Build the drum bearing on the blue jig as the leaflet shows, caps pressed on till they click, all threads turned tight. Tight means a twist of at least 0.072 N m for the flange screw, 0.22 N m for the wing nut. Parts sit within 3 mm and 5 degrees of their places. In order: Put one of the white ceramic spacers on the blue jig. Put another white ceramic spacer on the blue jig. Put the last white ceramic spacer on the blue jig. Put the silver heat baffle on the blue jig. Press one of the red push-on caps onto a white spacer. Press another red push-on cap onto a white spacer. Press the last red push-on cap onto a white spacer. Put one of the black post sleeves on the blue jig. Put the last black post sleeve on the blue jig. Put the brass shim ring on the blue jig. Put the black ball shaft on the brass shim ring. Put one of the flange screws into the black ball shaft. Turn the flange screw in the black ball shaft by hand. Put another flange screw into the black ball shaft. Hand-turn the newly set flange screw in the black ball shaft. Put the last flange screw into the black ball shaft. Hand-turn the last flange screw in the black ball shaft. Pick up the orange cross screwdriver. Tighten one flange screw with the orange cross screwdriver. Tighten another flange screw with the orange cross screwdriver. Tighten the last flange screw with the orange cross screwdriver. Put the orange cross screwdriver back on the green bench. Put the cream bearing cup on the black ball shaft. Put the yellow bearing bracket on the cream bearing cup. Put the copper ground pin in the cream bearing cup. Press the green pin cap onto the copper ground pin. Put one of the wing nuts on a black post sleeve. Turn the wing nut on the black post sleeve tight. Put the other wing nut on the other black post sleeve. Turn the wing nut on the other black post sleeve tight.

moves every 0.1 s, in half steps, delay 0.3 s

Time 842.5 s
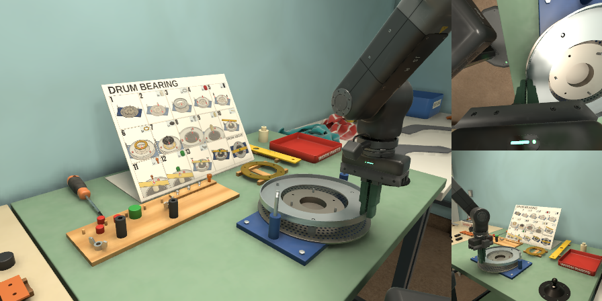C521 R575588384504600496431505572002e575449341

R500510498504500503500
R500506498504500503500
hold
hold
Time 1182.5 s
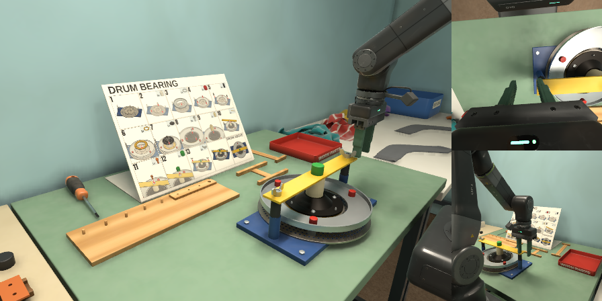C521 R590574434500600500430500429043e625445385

R463500513
R466500526
R475500536
R493500537
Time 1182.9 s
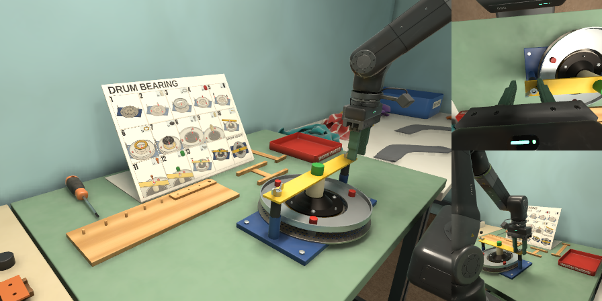C521 R585574431500600500430500429043e623445385

R508500534
R522498525
R532500514
R539500499
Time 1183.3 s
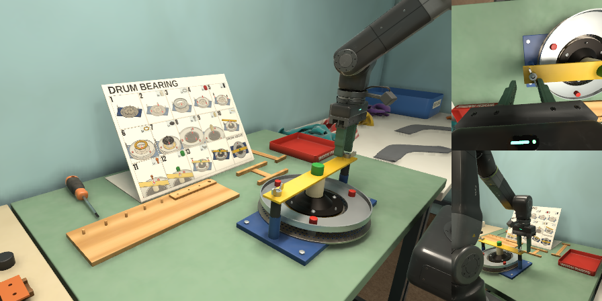C521 R580574438500600500430500429044e618446390

R540500485
R532500473
R525500464
R510498461
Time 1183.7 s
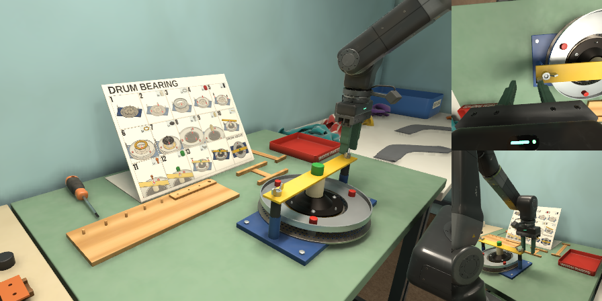C521 R585574441500600500430500429044e620446390

R495498464
R479500473
R470500484
R464500499
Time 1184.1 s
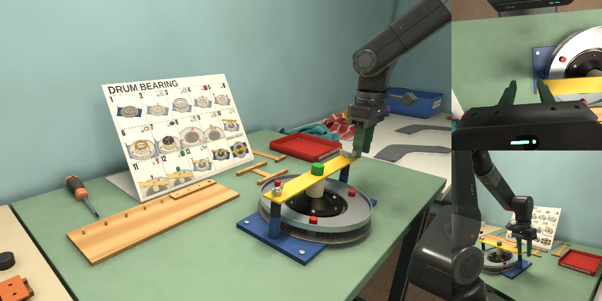C521 R590574434500600500430500429043e625445386

R462500509500500502481
R471500505
R482500497
hold
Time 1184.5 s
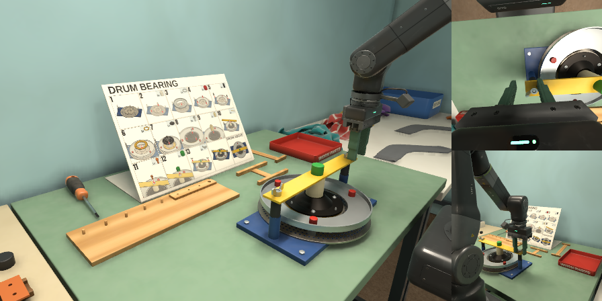C521 R585574431500600500430500429043e623445385

R500500498
R500500500500500500476
R500500500
hold
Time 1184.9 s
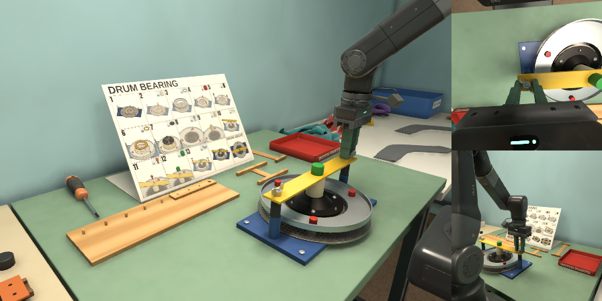C521 R580574431500600500430500429024e621445386

hold
R500500500500506500500
R500500500500534500500
R500500500500562500500
R500500500500576500500
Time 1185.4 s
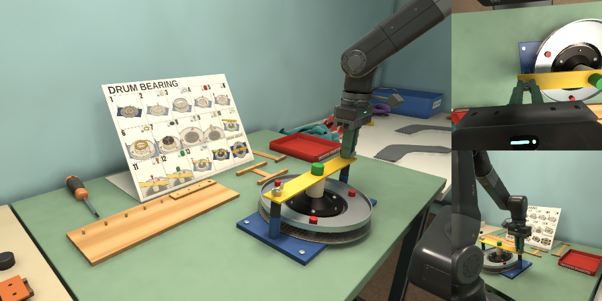C521 R580574431500600500430500429014e621445386

R500500500500578500500
R500500500500578500500
R500500500500574500500
R500500500500548500500
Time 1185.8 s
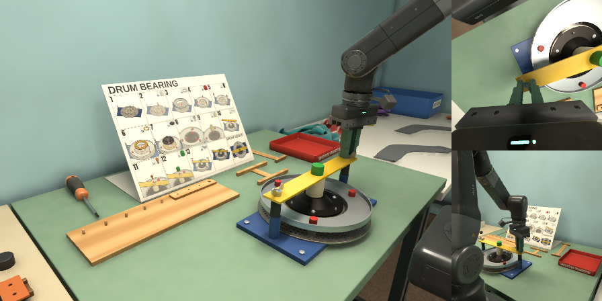C521 R580574431500600500408500461014e621445386

R500500500500520500500
hold
hold
R500500500500506500511
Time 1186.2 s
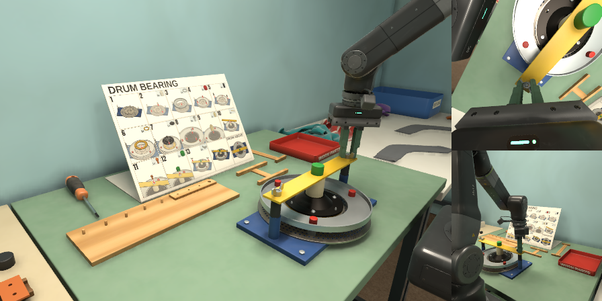C521 R580574431500600500400500506014e621445386

hold
hold
hold
hold
hold
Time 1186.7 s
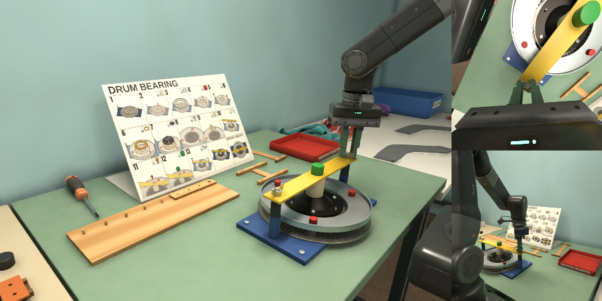C521 R580574431500600500400500508015e621445386

R502496500
R502476498
R500454498500500500524
R500432492
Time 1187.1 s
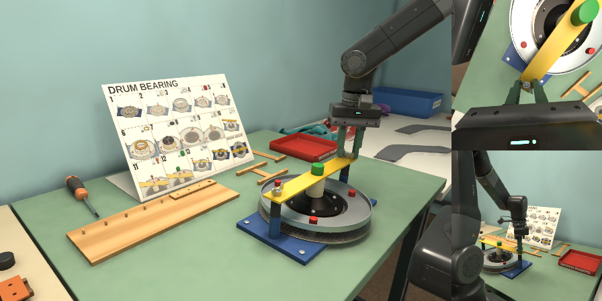C521 R580574431500600500400500510026e621445386

R497422483
R495432462
R489450441
R487466428
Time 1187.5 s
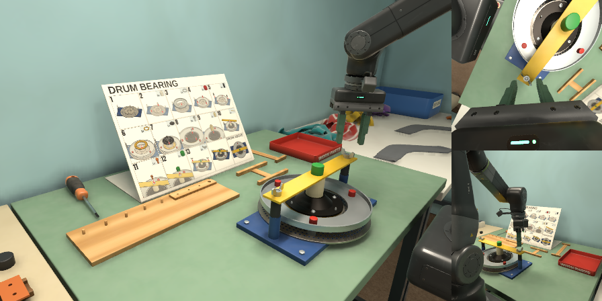C521 R580562430500600500400500510049e628444381

R487478428
R489486441
R492492458
R494496478
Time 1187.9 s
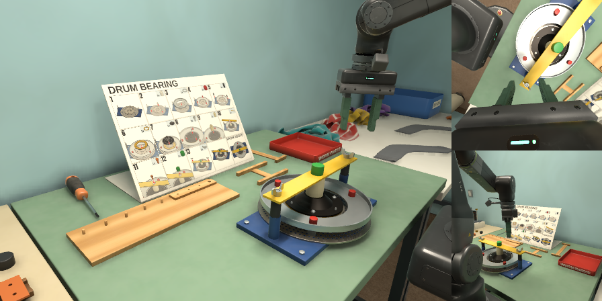C521 R578552417500600501400500510050e642444374

hold
hold
hold
hold
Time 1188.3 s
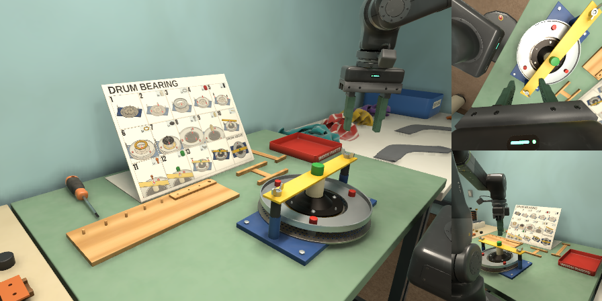C521 R576550409500600500400500510050e647444374

hold
hold
hold
hold
